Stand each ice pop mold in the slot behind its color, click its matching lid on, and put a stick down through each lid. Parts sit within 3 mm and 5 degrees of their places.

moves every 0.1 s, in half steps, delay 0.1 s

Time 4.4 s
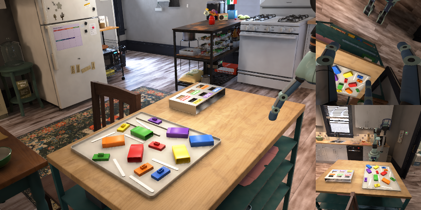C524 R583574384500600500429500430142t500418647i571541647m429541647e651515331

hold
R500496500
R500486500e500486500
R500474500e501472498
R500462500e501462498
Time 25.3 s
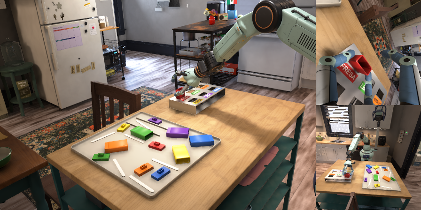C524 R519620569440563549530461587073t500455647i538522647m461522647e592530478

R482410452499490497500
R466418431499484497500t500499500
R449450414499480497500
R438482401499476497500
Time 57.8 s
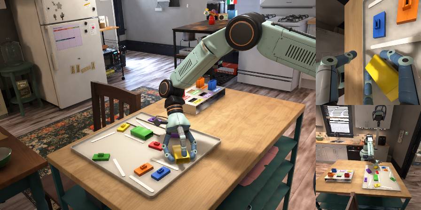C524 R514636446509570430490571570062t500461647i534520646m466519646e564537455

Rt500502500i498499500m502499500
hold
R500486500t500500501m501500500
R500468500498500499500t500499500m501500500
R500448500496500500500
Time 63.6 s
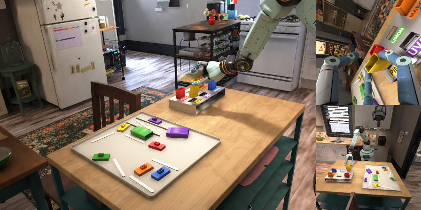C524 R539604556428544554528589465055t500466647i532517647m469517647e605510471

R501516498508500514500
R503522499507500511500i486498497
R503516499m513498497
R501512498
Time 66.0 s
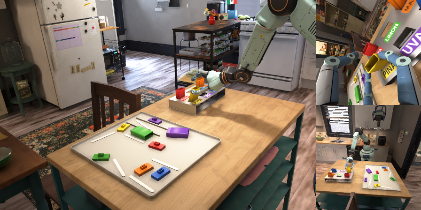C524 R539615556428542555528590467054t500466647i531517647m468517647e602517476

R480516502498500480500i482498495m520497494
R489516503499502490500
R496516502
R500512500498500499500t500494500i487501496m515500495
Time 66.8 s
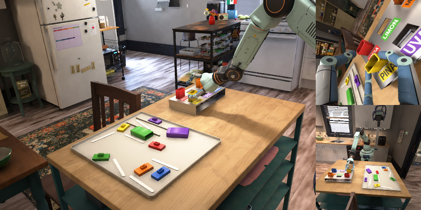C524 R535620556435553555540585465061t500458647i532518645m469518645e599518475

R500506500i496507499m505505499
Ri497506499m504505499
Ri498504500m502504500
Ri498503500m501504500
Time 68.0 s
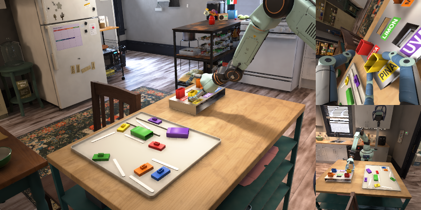C524 R535620556435553554540585465071t500456647i535525647m464524647e598518475

R499454495i497495500m504496500
R495410485500502500500t500505500i496496500
R485382475499504502500t500505500i496497500m504497500
R471378462496506500500t500505500i495497500m504497500
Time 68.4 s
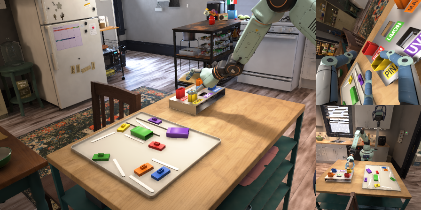C524 R534611555435553555540585465063t500460647i534520647m466520647e600512470

R445412440489506498500t500505500i495497500m504497500
R419452420484504495500t500505500i495497500m505497500
R404496411480504491500t500505500i495497500m505497500
R406526415479506488500t500505500i495497500m505497500
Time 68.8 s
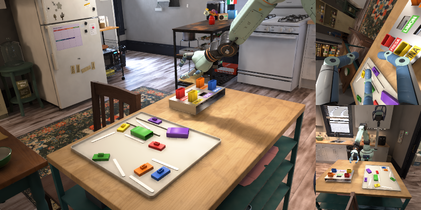C524 R523591542438558553539581457051t500466647i529517647m471517647e600499455

R433530440484506491500t500505500i495497500m505497500
R465516468493502496500t500505500i495497500m505497500
R482508483497502498500t500505500i495497500m505497500
R484510484498502496500t500505500i495497500m505497500
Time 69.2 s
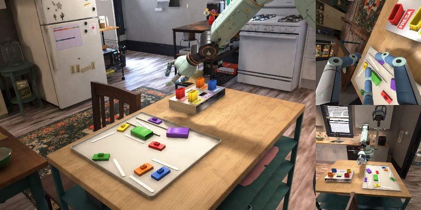C524 R509596529444567549543574447038t500473647i523513647m476513647e592500451

R482512480496502495500t500505500i495497500m505497500
R481510482t500505500i495497500m505497500
R481508484498502499500t500505500i495497500m505497500
R483508485498502499500t500505500i495497500m505497500
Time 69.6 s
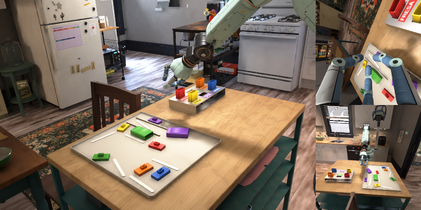C524 R505598525447570548544571445025t500479647i517510647m482510647e589501450

R482510483499502497500t500505500i495497500m505497500
R478512478499504497500t500505500i495497500m505497500
R454522456499508495500t500505500i495497500m505497500
R429536435498510492500t500505500i495497500m505497500
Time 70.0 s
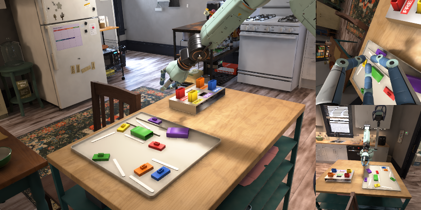C524 R501600521449572548544569443013t500485647i512507647m488507647e586503448

R416546425498512492500t500505500i495497500m505497500
R418554426500512493500t500505500i494497499m506497499
R428566432501510494500t500505500
R440574444501508494500i498499499m502499499
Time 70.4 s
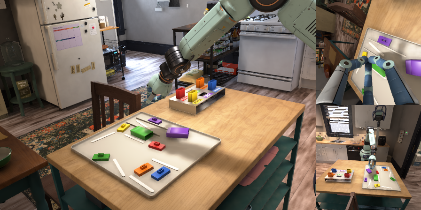C524 R485610507458575551543566438001t500491647i507504648m493504647e573512443

R458572461500506496500t500504497i493496496m507496496
R475562476500504496500t500504497
R488542488
R496522495
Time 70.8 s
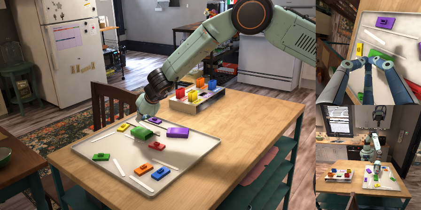C524 R475625498464576553543565437000t500492647i506504647m493503647e562524440

R500506500
R500502500
hold
hold
R497514501
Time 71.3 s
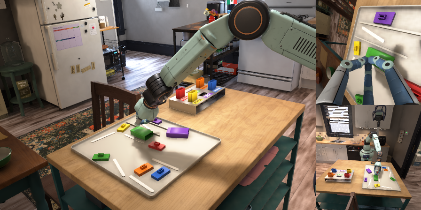C524 R475627497464576553543565437000t500492647i506503647m493503647e561526439

R496528502
R495536501
R495534501
R497530501498500499500
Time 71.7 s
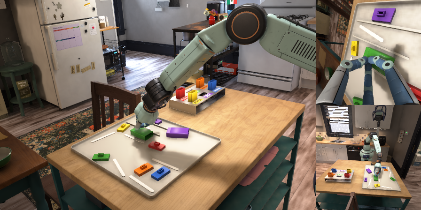C524 R474632497464577553543564437000t500492647i506503647m493503647e559530440

R500524500m506497497
R500522500
R501520498i494500498
R500518488
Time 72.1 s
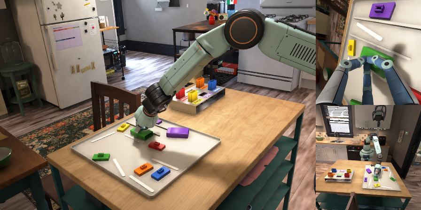C524 R474635497464576553543564437000t500489647i506499646m494499646e558533441

R501518475i495502498
R502516464t500507497m505502498
R502516464m505503499
R503516476m504503499
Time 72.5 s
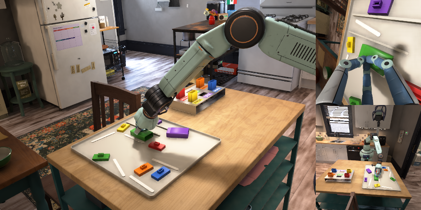C524 R474636493464576553542565437001t500488648i507498645m494498645e558531438

R501514491t500506497i495503499
R501508498
R500498500i496502499m503502499
R500488500t500502498i500505500m499505500
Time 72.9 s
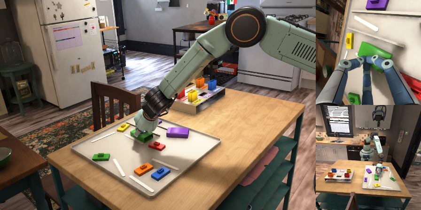C524 R474636490464576553543564437000t500488647i506498645m494499645e558530437

R500476500t500494500i507509501m493509501
R500470500t500488500i512510501m488510501
R501474498m489508501
R500482500t500494500
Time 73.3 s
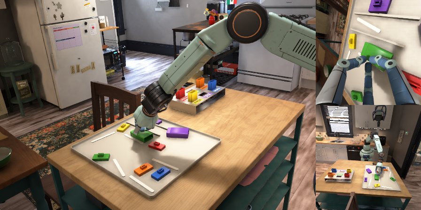C524 R474631490464577553543564436012t500484647i511507646m489507646e559527436

R500490500t500499500m497501500
Ri501500500
Rm500499500
Rt500501500m501500500
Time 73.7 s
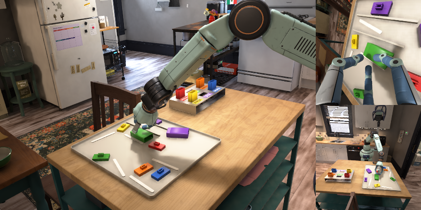C524 R474629490464577553543564436027t500479647i519511647m481511647e560526436

Ri499499500m501499500
R500500500503498499500t500494500i505502500m495503500
R503494499512482488500t500482500i515508500m485509500
R504488498521464475500t500479500i519511500m481511500
R505488499528450468500
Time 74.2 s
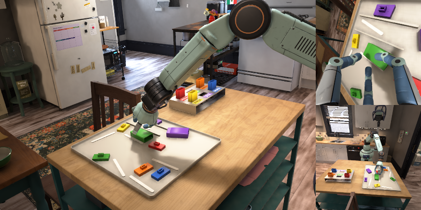C524 R474628490464576554553564445045t500469647i526515647m474515647e560525436

R505490499533440464500i508505499
R505492499535438460500
R505492499536436459500t500499500
R505492499537436461500
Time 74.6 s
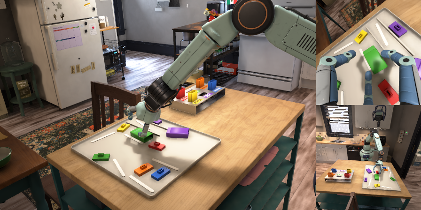C524 R475626490461573556585553491069t500458647i537521647m463522647e561523435

R504494500537438461500
R504494500536438459500
R505494499535438460500
R507492500535436460500
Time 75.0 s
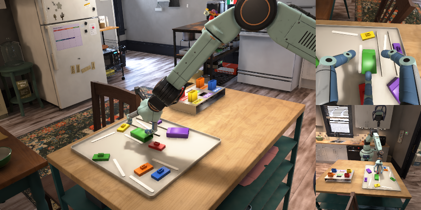C524 R476624489456571555587521544070t500457647i537522646m463522647e563520435

R509492501535438460500
R507496500535438460500
R507502500534440462500
R505512499526454471500
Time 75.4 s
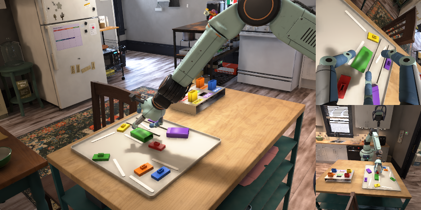C524 R478623489451570552557481580070t500457647i537522646m463522647e565517436

R504522500516470481500
R502520501509484489500
R502510501505492496500
hold
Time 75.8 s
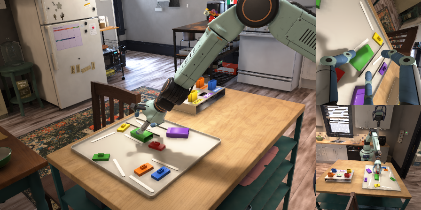C524 R478626489450571550537465586070t500457647i537522646m463522647e565518438

hold
hold
R501524503501498498500
R503546506502494497500
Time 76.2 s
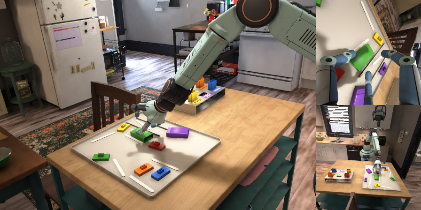C524 R479627489449570550536465586070t500457647i537522646m463522647e565519438

R501552505
R501542503
R500526500
hold
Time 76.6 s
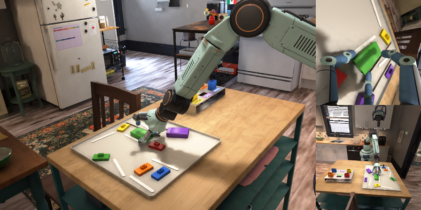C524 R479636490449571549533464587069t500459646i537522646m463522647e562525440

Rt500504500i491495500m505497500
Rt500504500
Rt500504500i496498500
Rt500504501i497498500m501499500
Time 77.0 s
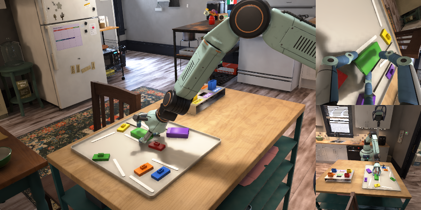C524 R479637490449571549533464587058t500463646i531518647m466520647e562525440

Rt500501500m503498499
hold
R500492500503500502500
R503478499509500508500
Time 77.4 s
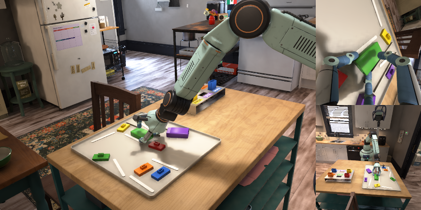C524 R479637490449571549533464587056t500464646i529517647m466520647e562525440

R504456498514500515500
R506438494520500521500
R506426494524500526500t500502500i499499500m502497500
R506422494528500528500
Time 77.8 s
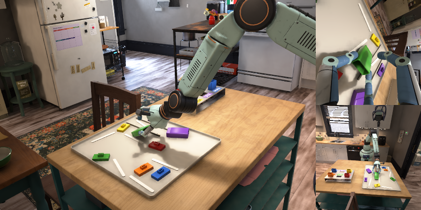C524 R480626489441557557538458582056t500463646i529517647m467520646e564521438

R503430495524500526500
R503446495518500520500
R502466497512500512500
R503482499508500507500
